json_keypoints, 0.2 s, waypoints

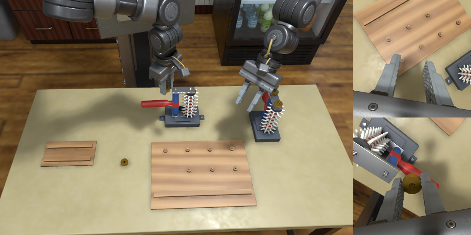R 380 -3 961, 0 0 -100, 59 -81 0, 25. L 545 198 999, 25 -44 -86, -87 -50 0, 32. Base. Camera 1020 -176 1672, -57 19 -80, 29 96 2
{"right": {"points": [380.0, -3.4, 1080.6, 367.0, 14.6, 960.6, 393.2, -21.6, 960.6]}, "left": {"points": [514.7, 250.5, 1102.8, 522.1, 185.0, 999.2, 567.6, 211.3, 999.1]}, "base": [0.0, 0.0, 0.000]}

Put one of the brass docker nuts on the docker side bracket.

{"right": {"points": [370.2, 24.4, 1086.5, 363.4, 31.6, 966.5, 377.1, 17.1, 966.5]}, "left": {"points": [514.8, 250.4, 1102.8, 522.2, 184.9, 999.2, 567.7, 211.2, 999.1]}, "base": [0.1, 0.0, 0.000]}
